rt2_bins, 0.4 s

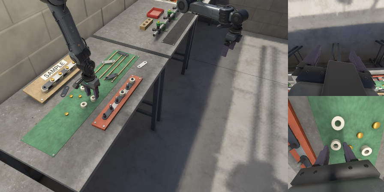R 79 -521 893, 0 0 -100, -96 -26 0, 45. L 526 185 1041, 0 0 -100, 0 -100 0, 94. Base. Camera 831 -975 1726, -45 54 -71, 76 65 2

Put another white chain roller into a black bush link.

0 128 127 118 128 128 128 132 128 128 128 128 128 128 0 128 128 128
